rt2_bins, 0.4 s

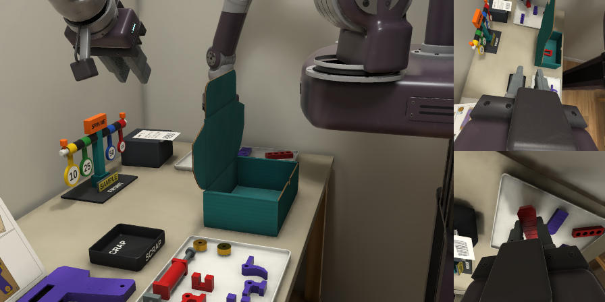R 456 -417 880, 2 -1 -100, -84 -54 -1, 31. L 403 171 1154, -1 -73 -68, -100 0 0, 27. Base. Camera 25 865 1276, 29 -90 -31, -95 -31 0

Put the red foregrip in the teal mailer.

0 72 167 150 129 129 175 255 128 128 128 128 128 128 182 128 128 128
